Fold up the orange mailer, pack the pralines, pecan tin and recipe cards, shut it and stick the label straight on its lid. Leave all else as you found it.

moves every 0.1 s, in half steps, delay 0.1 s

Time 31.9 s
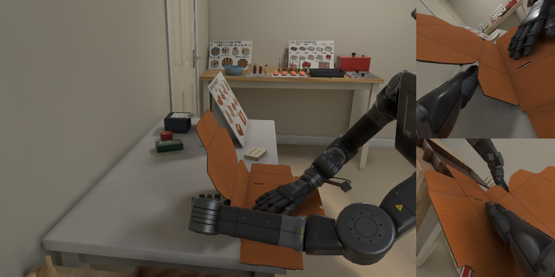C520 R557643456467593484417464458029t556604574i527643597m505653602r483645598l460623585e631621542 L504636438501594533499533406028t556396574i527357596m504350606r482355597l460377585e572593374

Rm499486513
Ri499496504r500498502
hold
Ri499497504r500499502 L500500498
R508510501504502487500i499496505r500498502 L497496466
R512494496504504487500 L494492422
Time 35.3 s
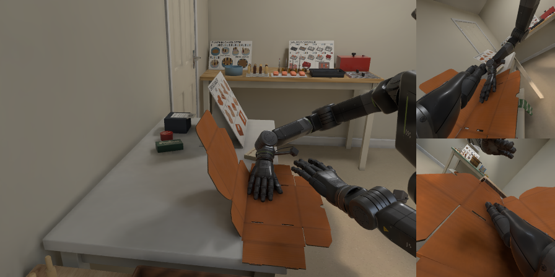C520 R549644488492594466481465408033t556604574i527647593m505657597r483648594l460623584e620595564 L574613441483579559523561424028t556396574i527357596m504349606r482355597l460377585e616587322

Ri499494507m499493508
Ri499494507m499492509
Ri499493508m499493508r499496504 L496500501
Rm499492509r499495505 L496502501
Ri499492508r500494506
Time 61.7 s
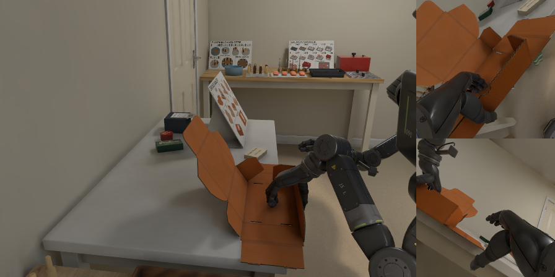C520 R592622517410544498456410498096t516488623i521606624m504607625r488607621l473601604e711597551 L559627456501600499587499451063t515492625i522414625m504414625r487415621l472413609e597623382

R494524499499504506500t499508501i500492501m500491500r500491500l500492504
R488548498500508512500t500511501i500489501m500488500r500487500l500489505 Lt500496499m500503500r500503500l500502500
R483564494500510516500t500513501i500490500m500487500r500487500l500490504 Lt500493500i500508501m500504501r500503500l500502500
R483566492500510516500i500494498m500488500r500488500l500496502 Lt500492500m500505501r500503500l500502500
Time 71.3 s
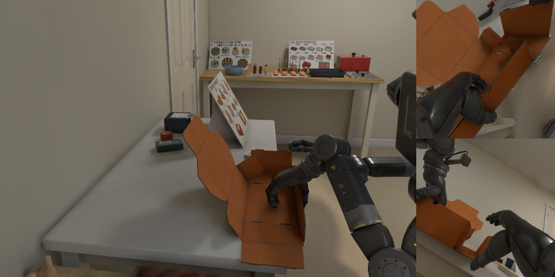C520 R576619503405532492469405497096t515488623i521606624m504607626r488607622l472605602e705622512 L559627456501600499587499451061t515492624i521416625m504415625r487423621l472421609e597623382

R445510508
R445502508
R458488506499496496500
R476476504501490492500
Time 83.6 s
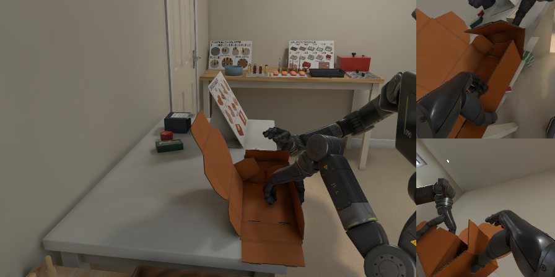C520 R558605502439519423489402485096t515484622i521601626m504606625r488607621l472601604e657605568 L557627460501600499579499439060t516494624i520420625m504419625r487423621l472421609e595621382

hold
Rt503504502
R497500496500500500500
Rt502505502
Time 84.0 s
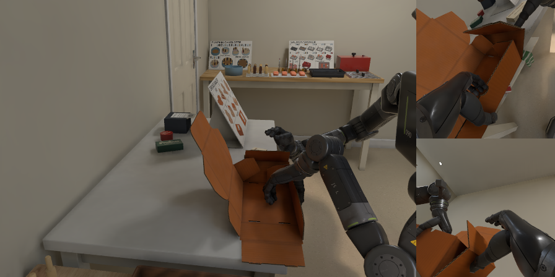C520 R558605503437514424491401489096t516486622i521601626m504606625r488607621l472601604e659607566 L557627460501600499579499439060t516494624i520420625m504419625r487423621l472421609e595621382

hold
hold
Rt501504502
R496502499t500502501i500497500m500495500r500494500l500494503
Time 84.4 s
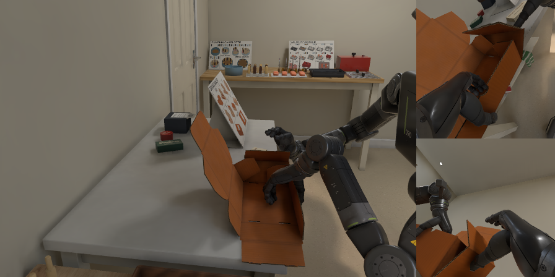C520 R558605503437514424491401489096t516487623i521601626m504606625r488607621l472601604e659608566 L557627460501600499579499439060t516494624i520420625m504419625r487423621l472421609e595621382

R494506501t499501500i500492500m500489500r500488500l500490505
R492508501502498498500i500492499m500488500r500488500l500489505
R494508501502496498500m500488500r500488500l500496502
R494508499504494497500i500494499m500489500r500495500l500496501
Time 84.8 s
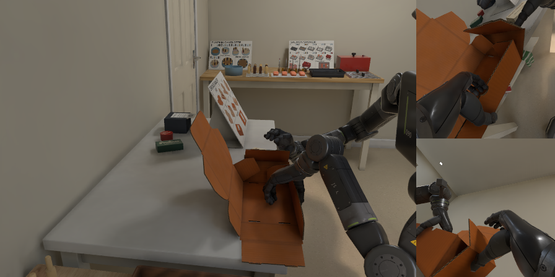C520 R558606503438515423491401488091t515487622i521592625m504593625r488593621l472590609e658607566 L557627460501600499579499439060t516494624i520420625m504419625r487423621l472421609e595621382

R493508497504492497500t500509503i500501500m500501500r500496500l500501500
R491504495505490495500t501512503i500500501m500503500r500499500
R491504495507488495500t501514503i500498500m500501500r500498500l500501500
R491504495507488495500i500496500r500496500l500497501
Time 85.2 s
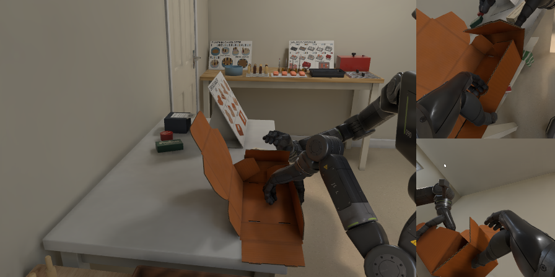C520 R557608502443520420489402484082t515495625i521591626m504592625r488590621l472591609e655605568 L557627460501600499579499439060t516494624i520420625m504419625r487423621l472421609e595621382

R491506493507486495500t500508501
R491504491509486495500
R491504491513486492500t500505500i500499500m500499500r500498500l500499500
R490502489515484492500t500504500m500498500l500499500
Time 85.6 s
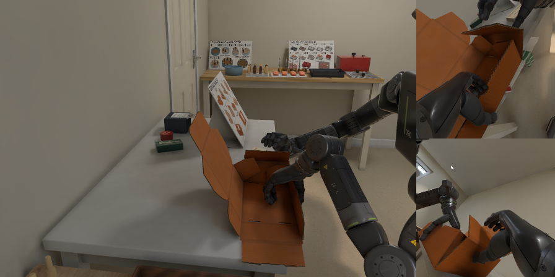C520 R556609501452527417487404477073t515501626i521587626m504589625r488586621l472588610e650602570 L557627460501600499579499439060t516494624i520420625m504419625r487423621l472421609e595621382

R488502488517484491500t500504500i500498500l500499500
R485502484519482491500t500504500i500498500m500498500r500498500l500498500
R485502482521482489500t500504500i500498500m500498500r500498500
R485502482523480491500t500504500i500498500m500498500r500497500l500498500
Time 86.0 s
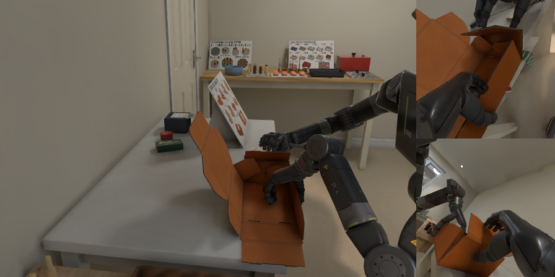C520 R555610499464540416485408463068t515503625i521585626m504587625r488584621l472585610e644597572 L557627460501600499579499439060t516494624i520420625m504419625r487423621l472421609e595621382

R485500480525480490500t500504500i500497500m500498500l500498500
R485500480525480492500t500505500m500498500r500497500
R485500480525480492500i500497500m500498500l500498500
R487502480525480494500t499505500i500497500m500497500r500498500
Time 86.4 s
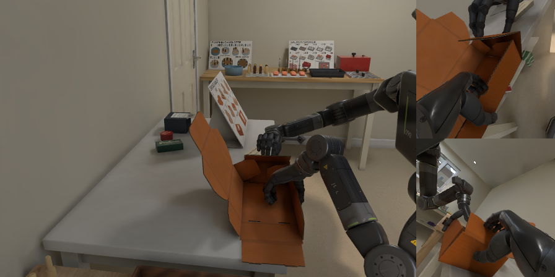C520 R553610496478555419485416447064t516505625i521584626m504585625r488581621l472583610e635592572 L557627460501600499579499439060t516494624i520420625m504419625r487423621l472421609e595621382

R487504480525482494500t499505500i500496500r500498500l500498500
R487506480525484494500m500497500r500498500l500498500
R487506482524484496500t499505500i500496500m500496500r500497500l500497499
R490506485522488497500
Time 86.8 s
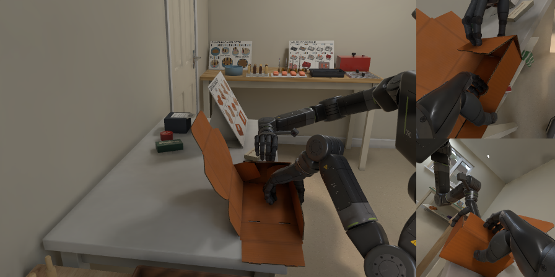C520 R552611492489568428490427433060t516508625i521582626m504585626r488579621l472580610e627587571 L557627460501600499579499439060t516494624i520420625m504419625r487423621l472421609e595621382

R493506491518494497500t499505499i500496499m500495499r500497500l500498500
R493508497514498498500i500496499
Rt499504499i500495499m500494499r500498500l500498500
Rt499505500i500494500m500492500r500497500l500497500
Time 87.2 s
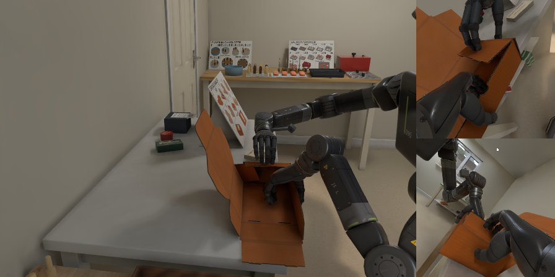C520 R551612492492574433492433426056t516511624i521581625m504584625r488576622l472578609e623585571 L557627460501600499579499439060t516494624i520419625m504419625r487423621l472421609e595621382

Rt500502500l500497500
Rt500501500i500495500r500496500
Rl500498500
Rt499500500m500493499
Rt499499500i500497500 L502512500
L504500497
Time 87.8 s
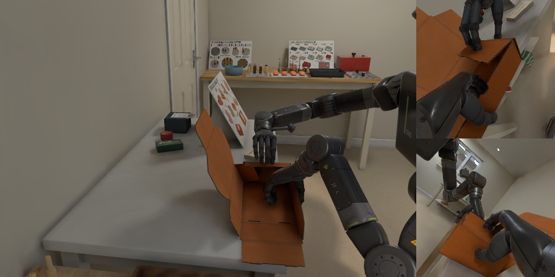C520 R551612492492574433492433426055t515511624i521580625m504583626r488575622l472574609e623585571 L557627460501600499579499439060t516494624i520419625m504418625r487423621l472421609e595621382

L509482495
L515458492497500494500
Rt500499500i500505500m500502500r499511500l500514500 L512430486499492496500t500500501i500496500m500498500r500491500l500491500
R500508500 L505412479500482498500i500495500e451460522
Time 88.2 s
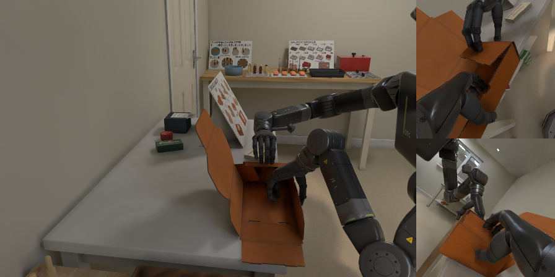C520 R551612492492574433492433427056t515510624i521580625m505583626r488576622l472577610e623585571 L560620458504600497580495440059t515491624i521419625m504417626r487421622l472419610e592619385

Rt500501500i500502500m499499500r500507500l501510500 L499420478500478498500l501494500e443452511
Rt500498500i500503500m499500500r500504500l501503499 L496452486498484500500m500499500l501499500e460464502
Lt500500499
Ri500503500
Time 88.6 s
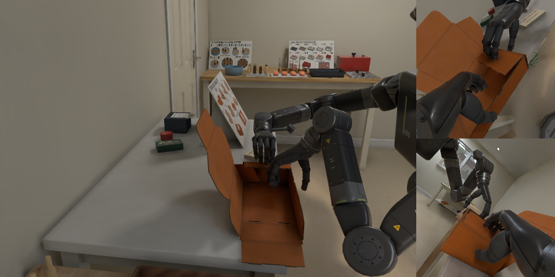C520 R551613492492574434491433426061t515509624i521585625m504586625r487585622l473588609e623585571 L559610456504600497586495449062t515492625i521415625m504415625r487414621l473412610e584613386

R502498498500500500500 L502494498500498500500
R504498497i499500500 L499472492500490500500e473472494
R506498497i500499500 L498448484500482500500e437424471
R508498497i500499500 L498454484500482500500e438420467
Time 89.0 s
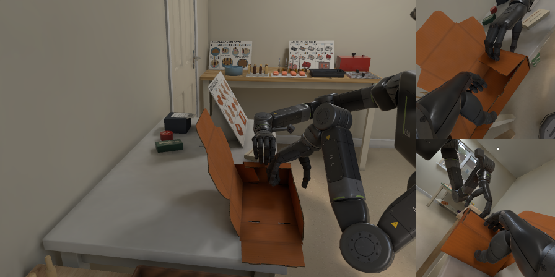C520 R551613492492574433491433426063t515508624i521586625m503586625r487586622l473588609e624585571 L559606455505600497589495454062t515492624i521414625m504415625r487414621l473412610e579607385

L499476490
Rm501498500 L502494498
hold
hold
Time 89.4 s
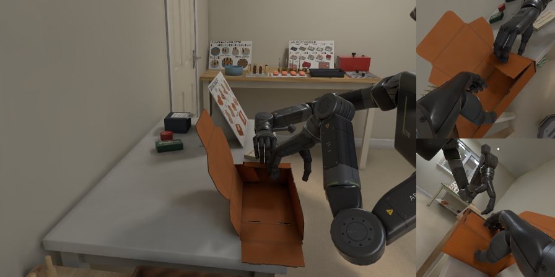C520 R551613492492574433491433426062t515508624i521586625m504586625r487586622l473588609e624585571 L559603454505600498591495458062t515492624i521414625m504415625r487414621l473412610e575601383

hold
hold
L503500495
hold
hold
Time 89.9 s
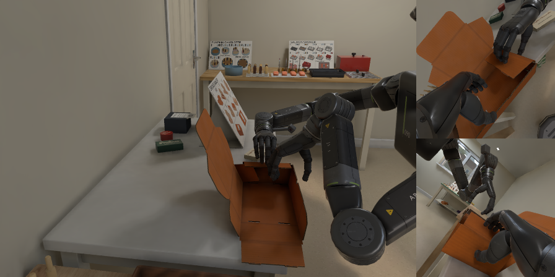C520 R551613492492574433491433426062t515508624i521586625m504586625r487586622l473588609e624585571 L559603454505600498591495458062t515492624i521414625m504415625r487414621l473412610e575601382

hold
L472498474511492492500t500497500i500503500m500502500r500502500e499480450
L442500450520484485500t500491500i500509500m500508500r500508500l500506500e502462403
L419500431527478480500t500487500i500513500m500512500r500512500l500510500e508452379
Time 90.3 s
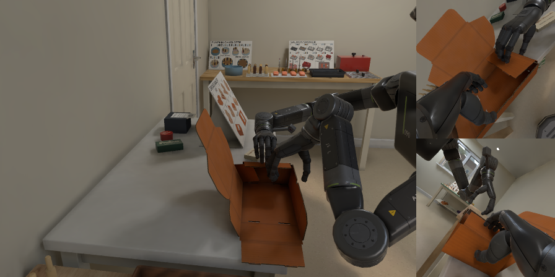C520 R552613492492574433491433426062t515508624i521586625m504586625r487586622l473588609e624585571 L554603450509600503592493462057t515489624i521418625m504417626r487416622l473414610e575598374

L421500431529478477500t500488500i500512500m500512500r500512500l500510499e520470402
Rm500498500 L421498433529478477500t500497500i500501500m500501499r500506500l500507499e527488427
L421500435529478477500t501484497i500508499m501504499r500505500l500506500e528500447
L421502435527478480500t500499500i500502500m500503500l500502500
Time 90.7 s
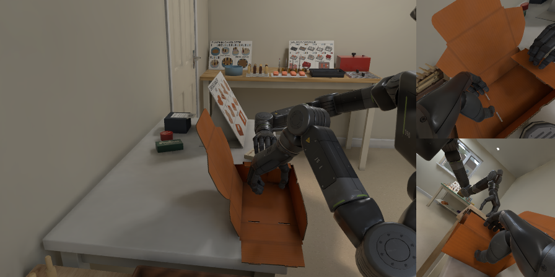C520 R551613492492574433491433426062t515508624i521586625m504585625r487586622l473588609e624585571 L539603439522595524595484473037t515478624i521427625m504426625r487427622l473425609e579594358

L421502435527478480500t500499500i500503500l500502500
L421502435527478480500t500491498i500506499m500504499
L421502435527478478500t500501501i500500501m500501500
L424506437527478478500t500492498i500504499m500503499
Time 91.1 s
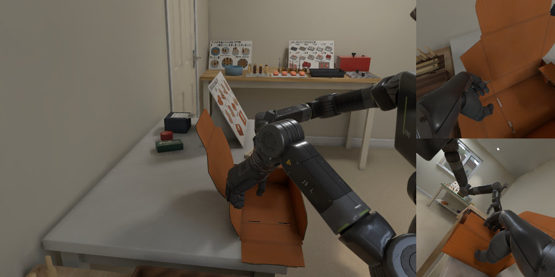C520 R551613492492574433491433426062t515508624i521586625m504585625r487586622l473588609e624585571 L524603427531584544595474483022t516469623i521434625m504431625r487430622l473427609e582595353

L431512446525478480500t499507502i500496501m500499501
Rm500499500 L454534475522482485500
L481552509517488489500
L507558531507494495500i500499500
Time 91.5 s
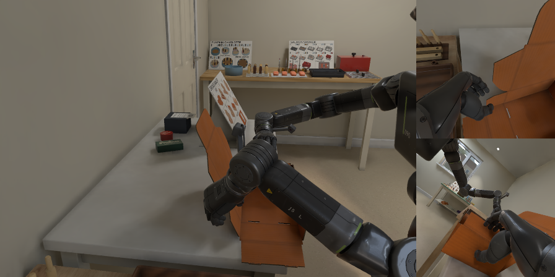C520 R551613492492574433491433426062t515508624i521586625m504585625r487586622l473588609e624585571 L514609422534573559593465489030t515475625i521430626m504431625r487430622l473427609e583597354

L517548534502496498500
L521540535
L519534532
L513522520
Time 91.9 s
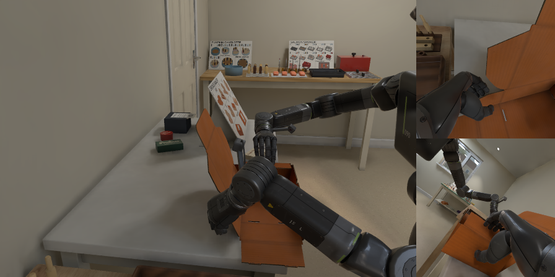C520 R551613492492574433491433426062t515508624i521586625m504586625r487586622l473588609e624585571 L517618429534572561593464490031t514476625i521430625m504430625r487430622l473427609e586602357

L507508509
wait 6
Rm500499501
hold
hold
Lt501494500i500505500m500505500r500505500l500505500
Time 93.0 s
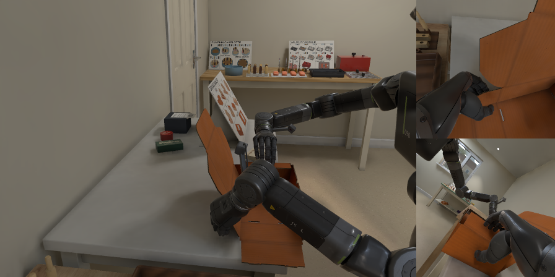C520 R551613492492574433491433426062t515508624i521586625m504586626r487586622l473588609e624585571 L518619430534572560593464490031t514476625i521430625m504430625r487430622l473427609e586603357

Rm500499500
Lt500494500i500505500m500505500r500505500l500505500
Lt500495500i500505500m500506500r500505500l500505500
Lt500495500i500505500m500505500r500505500l500505500
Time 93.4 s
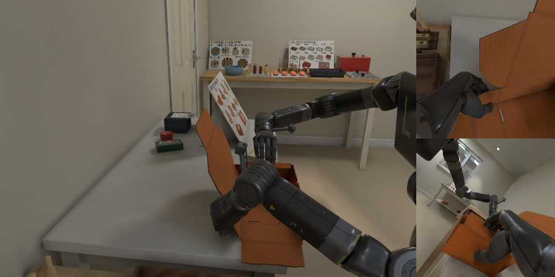C520 R551613492492574433491433426062t515508624i521586625m504586626r487586622l473588609e624585571 L518619430534572560593464490018t515470625i521436625m504436626r487436622l473433609e586603357

Lt500495500i500505500m500506500r500505500l500505500
Lt500495500i500505500m500506500r500505500l500505500
Rm500499499 Lt500495500i500505500m500506500r500505500l500505500
Lt500495500i500506500m500506500r500505500l500505500
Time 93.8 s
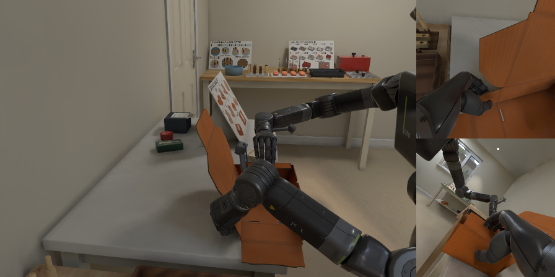C520 R551613492492574433491433426062t515508624i521586625m504586625r487586622l473588609e624585571 L518619430534572560593464490006t515464625i521442626m504443626r487442622l472440609e586603357

Lt500495500i500506500m500501500r500505500l500505500
Lt500495500i500506500r500505500l500505500
Lt501488495i500506497m500504497r500506500l500507500
L502498502t503473486i499515492m501509495
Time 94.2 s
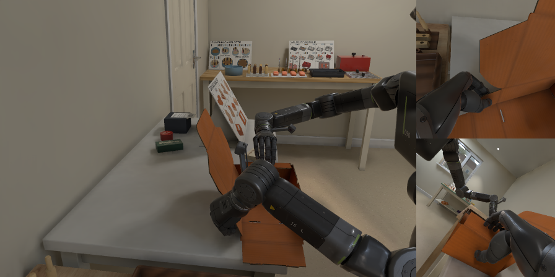C520 R551613492492574433491433426062t515508624i521586625m504585625r487586622l473588609e624585571 L518619430534572560593464491000t515460625i521445627m504445625r487448622l472446609e586603357

Rm500499501 Lt506460475i498522487m501513494r501506497
Lt506460475i498523488r502508496
Lt505462476
Lr501506497
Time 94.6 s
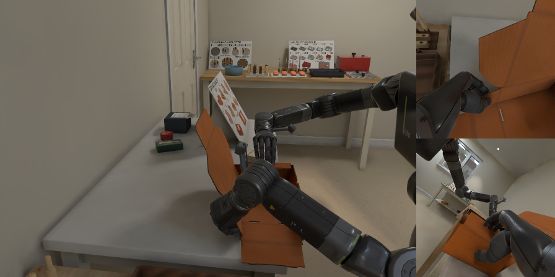C520 R551613492492574433491433426062t515508624i521586625m504586625r487586622l473588609e624585571 L518619430534572560593464490000t516458624i521446625m504447625r488450622l472449609e586603357

hold
Li499523488
L502498500500498500500
L510496499496484501500
L518492499490470500500
L522490501486460500500
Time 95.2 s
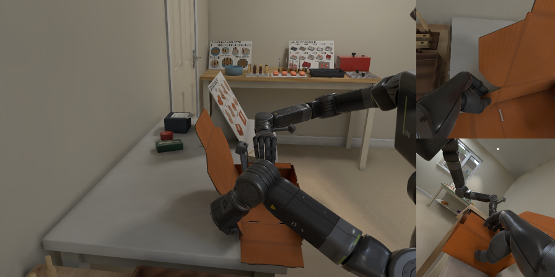C520 R551613492492574433491433426062t515508624i521586625m504586625r487586622l473588609e624585571 L518619430530573561593465496000t516458623i520446625m504447625r487450621l472449609e587604356

L523490503486458500500
L523490503488458500500
L523492505488460500500
L525492506492460499500
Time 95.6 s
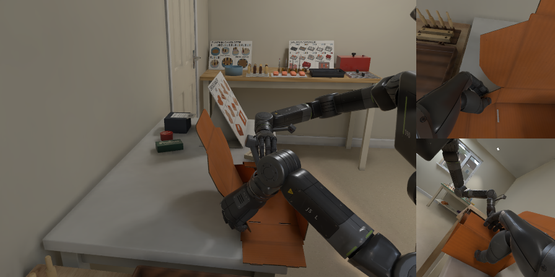C520 R552613492492574433491433426062t515508624i521586625m504586625r487586622l473588609e624585571 L522617430513579560591466525000t516458623i520446625m504447625r487450621l472449609e589605356

L527494508496458499500
L530496512500456498500
Rm499498500 L532498511502458502500
L532502513505460507500
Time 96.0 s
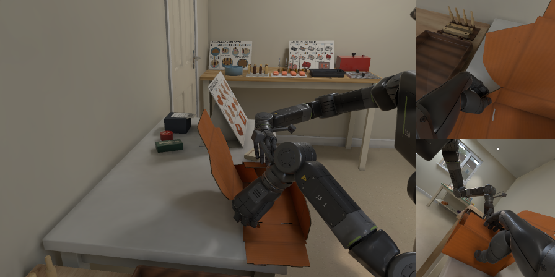C520 R552613492492574433491433426062t515508624i521586625m504585625r487586622l473588609e624585571 L526616432496581559580467550000t516458624i520446625m504448624r487451620l472449609e589608360

L534510513508462515500r501503499
L534518513511466521500
L534524513514472524500e546538499
Rm501500500 L524522511511484517500
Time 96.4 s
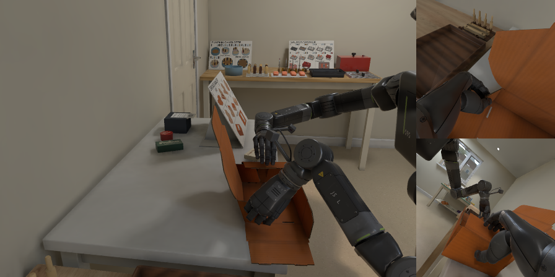C520 R552613492492574434491433426062t515508624i521586625m503584625r487586622l473588609e624585571 L531617433472576559569473567000t516460624i520447625m504448624r488450621l472449609e595614362

Rm501501500
L501514506
hold
hold
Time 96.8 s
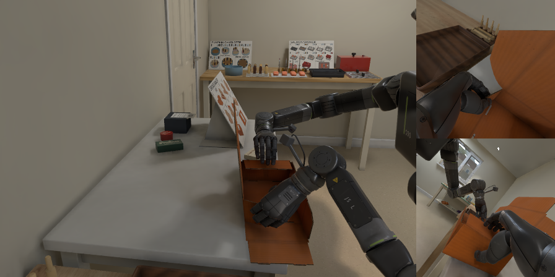C520 R552613492492574434491433426063t515508624i521586625m504585625r487586622l473588609e624585571 L533618434464572560567476570000t516460624i520447625m504447624r488449621l472449609e597616361

hold
R497504496506494499500i500495500r500495500l500494500 L501512506501500496500
R495510495512488498500 L503512506
R495512493516484500500i500499500l500494500 L505512505
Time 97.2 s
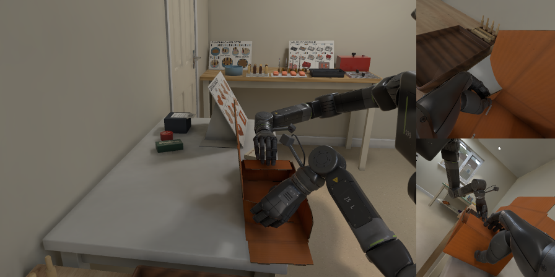C520 R552613492494577436494436424062t515507624i521583625m504585625r487583622l473583609e622584570 L533618434464572559567476571000t516460624i520447625m504447624r488449621l472449609e597616361

R497514492518484499500t500510500i500498500m500498500r500497500l500498500 L507512503501500496500t504460476i499520489m500510495
R499514494524490498500i500499500 L509512503
R501518494530494499500i500497500m500497500r500498500 L510510502503498495500
R501516494535498501500t499507500i500495500m500497500r500497500l500498500 L512510500503498495500
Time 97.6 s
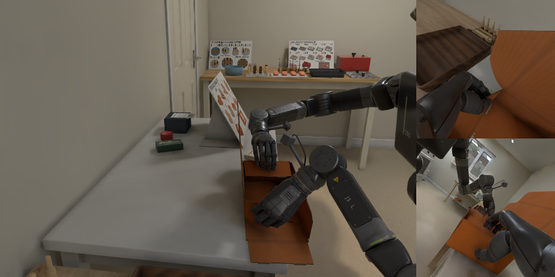C520 R551617492500585448499448415055t516513624i521583625m504584625r487580622l473581609e617581569 L534618434463572559566476571000t515459624i521447624m503446625r487448622l472449609e597616362

R501516494536500501500i500493500m500496500r500496499l500497500 L514510500503496495500
R501514496535502501500t498505500m500496500l500497500
R501516496530500499500t499505500i500495500m500496500r500497500l500497500
R501516496526500500500t500505499i500495499m500497499r500497500l500497500
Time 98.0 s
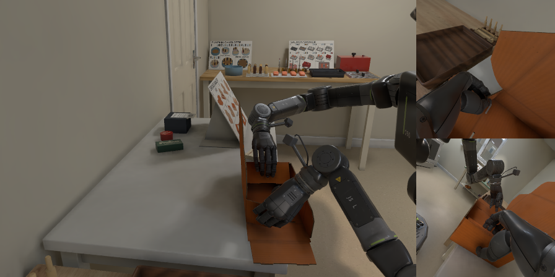C520 R551620492500595468499468405046t514517624i521578625m504579625r487576621l473578609e614575569 L535618434461572558564476573000t515459624i521447624m503446625r487448622l472449609e598617362

R502516498526500500500t500505499i500495499m500497499r500496500l500496500
R502514500522500501500t500505499i500495500m500497500
R502514500520500501500r500497500
R502512500516500500500t500504500i500496500m500498500l500498500
